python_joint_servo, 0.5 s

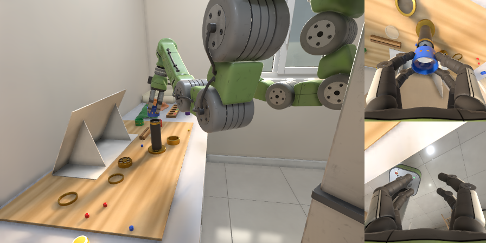R joints 0 -24 89 51 66 -155 138, 473 -195 949, 0 0 -100, 31 -95 0, 52, tips 18 -34 146, 18 34 147, -18 34 147, -18 -34 147. L joints -17 17 60 45 91 161 87, 593 115 1019, 13 24 -96, -87 49 0, 39, tips 19 27 146, 18 -28 146, -18 -28 146, -18 27 146. Torso joints 709. Base. Camera -160 513 1260, 76 -56 -34, -60 -80 -2
right.servo_j([-0.007, -0.421, 1.553, 0.884, 1.154, -2.704, 2.412])
right.gripper.move(0.052)
right.move_thumb(0.018, -0.034, 0.146)
right.move_index(0.018, 0.034, 0.147)
right.move_middle(-0.018, 0.034, 0.147)
right.move_ring(-0.018, -0.034, 0.147)
left.servo_j([-0.290, 0.293, 1.044, 0.793, 1.581, 2.816, 1.517])
left.gripper.move(0.039)
left.move_thumb(0.019, 0.027, 0.146)
left.move_index(0.018, -0.028, 0.146)
left.move_middle(-0.018, -0.028, 0.146)
left.move_ring(-0.018, 0.027, 0.146)
torso.move(0.709)
base.move(0.000, 0.000, 0.000)

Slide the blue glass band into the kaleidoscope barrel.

right.servo_j([-0.007, -0.418, 1.527, 0.902, 1.142, -2.690, 2.400])
right.move_middle(-0.018, 0.034, 0.146)
right.move_ring(-0.018, -0.034, 0.146)
left.servo_j([-0.296, 0.259, 0.996, 0.835, 1.693, 2.698, 1.643])
left.gripper.move(0.024)
left.move_thumb(0.018, 0.012, 0.142)
left.move_index(0.019, -0.008, 0.140)
left.move_middle(-0.017, -0.008, 0.140)
left.move_ring(-0.017, 0.009, 0.141)
torso.move(0.714)
